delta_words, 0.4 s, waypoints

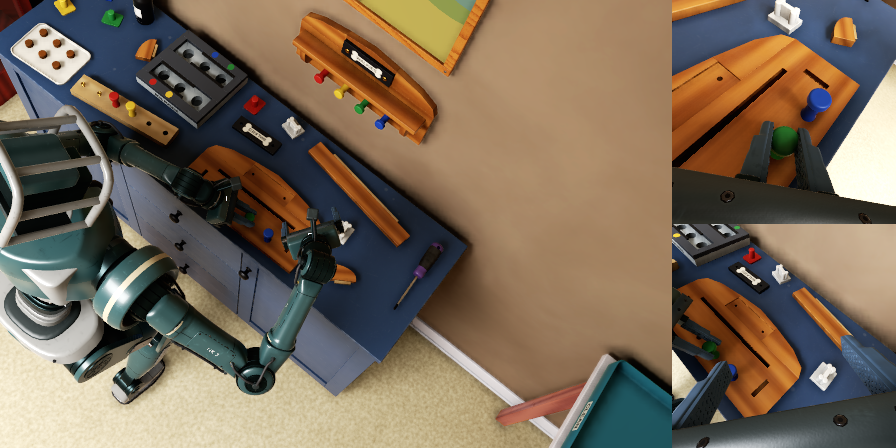R 167 1445 610, -1 64 77, 92 -29 26, 110. L 30 1610 676, 73 68 -9, -12 -1 -99, 22. Base. Camera 1671, 14 91 38, 99 -16 0

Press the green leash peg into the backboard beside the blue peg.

R right 0 L left 1 down 13 tipaway 0 close 22 B500500500
